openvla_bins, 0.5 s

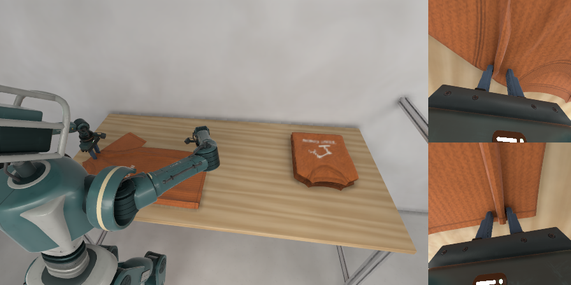R -51 108 1286, 4 74 67, 12 -67 73, 30. L -664 70 1362, 4 74 67, -14 67 -73, 30. Base. Camera 1751, -4 -74 -67

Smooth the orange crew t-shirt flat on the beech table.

127 130 126 128 128 127 46 127 129 127 129 128 128 46 128 128 128
